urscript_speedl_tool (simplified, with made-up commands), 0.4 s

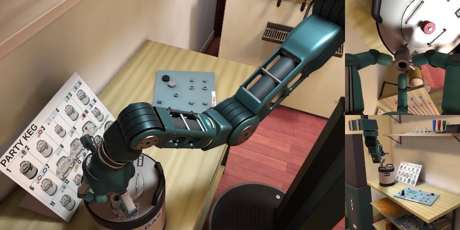R -121 615 314, 1 100 -2, 99 0 16, 39, tips 0 -28 136, 24 14 136, -24 14 136. Base. Camera 1705, 0 73 68, 100 0 0

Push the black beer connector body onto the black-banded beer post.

speedl(in_tool([0.000, 0.001, -0.022, 0.00, 0.00, 0.00]), a=5)
rq_move(188)
set_thumb([0.000, 0.000, 0.000])
set_index([0.000, 0.000, 0.000])
set_middle([0.000, 0.000, 0.000])
set_base([0.000, 0.000, 0.000])
